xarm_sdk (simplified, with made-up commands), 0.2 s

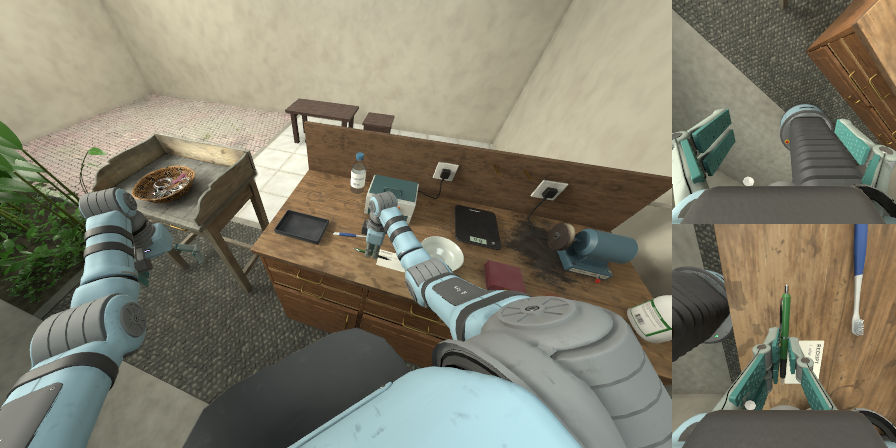R 444 -351 73, 1 1 -100, 70 -71 0, 10. L 552 212 206, 0 0 -100, 0 -100 0, 120. Camera 91 -35 727, 60 -29 -74, -44 -90 0
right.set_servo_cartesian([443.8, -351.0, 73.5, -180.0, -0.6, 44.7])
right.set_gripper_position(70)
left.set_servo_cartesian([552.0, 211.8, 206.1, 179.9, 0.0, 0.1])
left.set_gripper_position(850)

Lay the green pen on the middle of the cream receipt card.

right.set_servo_cartesian([428.4, -397.5, 67.5, -180.0, 0.1, 44.7])
right.set_gripper_position(44)
